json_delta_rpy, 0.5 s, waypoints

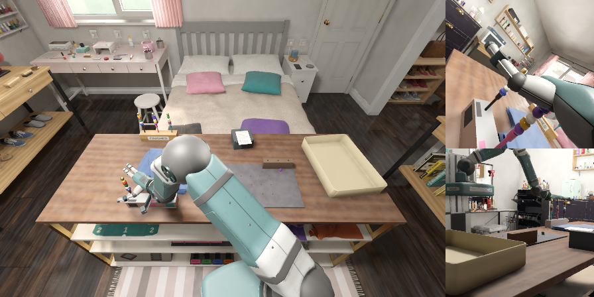R 528 454 947, 35 31 -88, 66 58 47, 95, tips 118 38 44, 27 142 98, 4 153 102. Base. Head -8 47. Camera -8 161 1681, 69 -10 -71, -14 -99 0

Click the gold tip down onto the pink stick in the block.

{"arm": {"position": {"x": 0.0, "y": 0.0, "z": -24.0}, "rotation": {"roll": -0.1, "pitch": 0.1, "yaw": -0.1}, "grip": 0.98, "thumb": {"thumb_x": 0.0, "thumb_y": 0.9, "thumb_z": -0.5}, "middle": {"middle_x": 0.1, "middle_y": 0.1, "middle_z": -0.1}}, "base": {"forward": 0.2, "left": 0.0, "turn_left": 0.0}}
